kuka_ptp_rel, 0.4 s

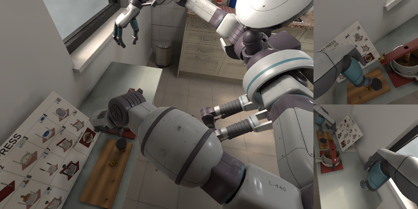R joints 143 49 -85 109 87 -71 32, 743 -107 325, 0 1 -100, 86 51 0, 41, tips 21 27 153, 30 89 154, 6 89 154. L joints -31 113 69 108 79 -55 34, 774 343 172, 0 -1 -100, -98 20 0, 31, tips 22 -22 153, 22 -94 155, 8 -54 93. Torso joints 287. Base. Camera 587 640 715, -1 -64 -77, -100 -2 2

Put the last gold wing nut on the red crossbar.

R: PTP_REL {A1 0.00, A2 -0.03, A3 -0.01, A4 -0.05, A5 0.00, A6 0.00, A7 -0.02}
R: GRIP(41.8)
L: PTP_REL {A1 -3.80, A2 -2.64, A3 -3.02, A4 -1.21, A5 -10.05, A6 0.92, A7 12.33}
L: GRIP(31.0)
